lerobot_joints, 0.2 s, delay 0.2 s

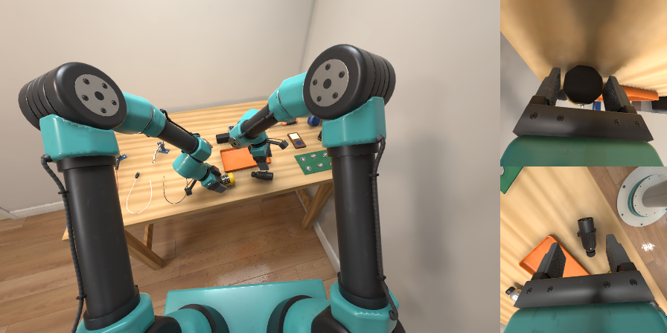R joints -22 44 108 -38 58 -20, 579 -107 114, -11 -30 -95, -95 30 1, 68. L joints -8 43 114 38 15 79, 544 97 28, 17 -50 -85, 95 32 0, 70. Camera 48 -5 698, 65 -4 -76, -7 -100 0
{"right_j1.pos": -22.4, "right_j2.pos": 43.7, "right_j3.pos": 108.0, "right_j4.pos": -38.3, "right_j5.pos": 57.7, "right_j6.pos": -19.8, "right_grip.pos": 72, "left_j1.pos": -7.7, "left_j2.pos": 42.7, "left_j3.pos": 114.4, "left_j4.pos": 37.7, "left_j5.pos": 14.9, "left_j6.pos": 78.8, "left_grip.pos": 74}

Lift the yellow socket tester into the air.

{"right_j1.pos": -22.4, "right_j2.pos": 43.7, "right_j3.pos": 108.0, "right_j4.pos": -38.3, "right_j5.pos": 57.7, "right_j6.pos": -19.8, "right_grip.pos": 72, "left_j1.pos": -7.7, "left_j2.pos": 42.9, "left_j3.pos": 114.2, "left_j4.pos": 37.8, "left_j5.pos": 14.9, "left_j6.pos": 78.6, "left_grip.pos": 32}
